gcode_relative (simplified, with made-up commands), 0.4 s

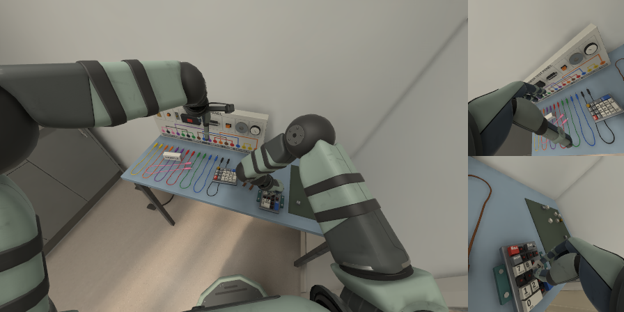R 465 -223 63, 1 0 -100, 9 -100 0, 5, tips 13 27 105, 13 51 106, 6 37 58, -8 35 51. L 571 27 360, 0 0 -100, -100 0 0, 81, tips 13 10 103, 18 -89 104, 3 -89 105, -11 -90 102. Base. Camera 134 -10 684, 67 -9 -73, -13 -99 0

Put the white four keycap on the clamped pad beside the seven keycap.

T1 G91 G1 X-0.3 Y22.4 Z-5.1 A0.1 B0.6 C-23.0 S0.0
T2 G91 G1 X0.1 Y0.3 Z0.0
